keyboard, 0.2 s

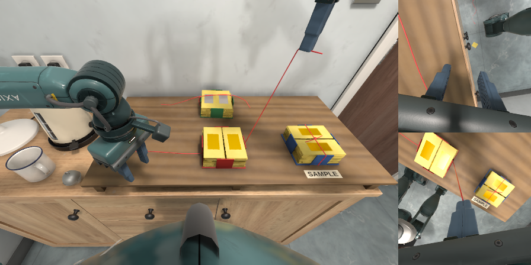R 205 102 339, 0 100 0, 70 0 71, 0. L -147 334 219, -1 100 0, -41 0 -91, 44. Base. Head 0 45. Camera 1285, 0 71 71, 100 0 0

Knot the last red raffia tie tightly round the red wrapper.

R> a46 r5 s1 e10 L> a45 r3 s5 q14
